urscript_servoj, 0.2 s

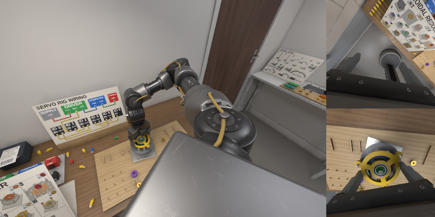R joints 80 58 -106 111 -69 -13 -25, 424 -391 119, 0 0 -100, -24 -97 0, 102. L joints 132 40 -123 96 -83 30 139, 522 359 445, 0 0 -100, 0 -100 0, 110. Torso joints 852. Base. Head -60 42. Camera 92 -72 755, 37 -64 -67, -87 -50 0
servoj([1.4037, 1.0085, -1.8493, 1.9309, -1.2023, -0.2259, -0.4399]) # right
rq_move(19) # right
servoj([2.2951, 0.6961, -2.1384, 1.6841, -1.4532, 0.5245, 2.4325]) # left
rq_move(0) # left
set_torso([0.852])
set_base([0.000, 0.000, 0.0000])
set_head([-1.0467, 0.7319])

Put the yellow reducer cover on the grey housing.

servoj([1.4034, 1.0081, -1.8493, 1.9300, -1.2023, -0.2255, -0.4402]) # right
rq_move(0) # right
set_base([0.000, 0.000, -0.0002])
